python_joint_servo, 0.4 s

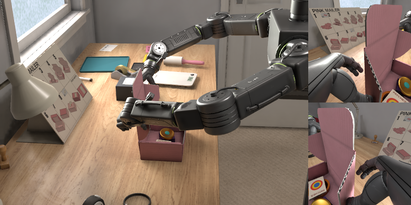R joints 76 46 -93 81 128 -39 -7, 565 -113 896, -32 55 -77, 86 51 0, 48, tips 12 9 105, 20 70 105, 5 70 105, -8 34 55, -18 33 50. L joints 77 47 -94 82 129 -37 -8, 564 120 895, -32 -56 -77, -87 49 0, 49, tips 12 -8 105, 20 -69 105, 6 -70 105, -9 -34 55, -19 -34 49. Torso joints 699. Base. Camera 306 1399 1590, 14 -89 -43, -99 -14 -2
right.servo_j([1.323, 0.804, -1.615, 1.417, 2.227, -0.673, -0.127])
right.gripper.move(0.048)
right.move_thumb(0.012, 0.009, 0.105)
right.move_index(0.020, 0.070, 0.105)
right.move_middle(0.005, 0.070, 0.105)
right.move_ring(-0.008, 0.034, 0.055)
right.move_little(-0.018, 0.033, 0.050)
left.servo_j([1.340, 0.823, -1.649, 1.429, 2.257, -0.650, -0.140])
left.gripper.move(0.049)
left.move_thumb(0.012, -0.008, 0.105)
left.move_index(0.020, -0.069, 0.105)
left.move_middle(0.006, -0.070, 0.105)
left.move_ring(-0.009, -0.034, 0.055)
left.move_little(-0.019, -0.034, 0.049)
torso.move(0.699)
base.move(0.000, 0.000, 0.000)

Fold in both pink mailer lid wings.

right.servo_j([1.375, 0.794, -1.699, 1.515, 2.188, -0.572, -0.025])
right.move_thumb(0.013, 0.008, 0.105)
right.move_index(0.020, 0.070, 0.106)
right.move_ring(-0.009, 0.034, 0.054)
right.move_little(-0.018, 0.033, 0.049)
left.servo_j([1.396, 0.803, -1.734, 1.524, 2.215, -0.550, -0.033])
left.gripper.move(0.048)
left.move_index(0.020, -0.070, 0.105)
left.move_little(-0.018, -0.034, 0.049)
torso.move(0.698)
